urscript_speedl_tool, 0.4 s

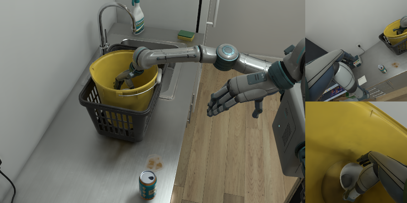R -116 953 1060, 4 98 -21, -83 15 54, 93, tips 15 -10 122, 21 103 119, 4 105 123, -13 105 120, -28 102 98. L 203 551 558, -13 99 1, 99 13 -10, 93, tips 15 10 122, 21 -103 119, 4 -105 123, -13 -106 119, -28 -102 98. Camera 1100, 1 69 73, 100 -1 0

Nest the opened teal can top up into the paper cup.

speedl(in_tool([0.026, -0.042, -0.163, -0.10, 0.00, -0.01]), a=5) # right
rq_move(0) # right
set_thumb([0.000, 0.000, 0.000]) # right
set_index([0.000, 0.000, 0.000]) # right
set_middle([0.000, 0.000, 0.000]) # right
set_ring([0.000, 0.000, 0.000]) # right
set_little([0.000, 0.000, 0.000]) # right
speedl(in_tool([0.000, 0.000, 0.000, 0.00, 0.00, 0.00]), a=5) # left
rq_move(0) # left
set_thumb([0.000, 0.000, 0.000]) # left
set_index([0.000, 0.000, 0.000]) # left
set_middle([0.000, 0.000, 0.000]) # left
set_ring([0.000, 0.000, 0.000]) # left
set_little([0.000, 0.000, 0.000]) # left
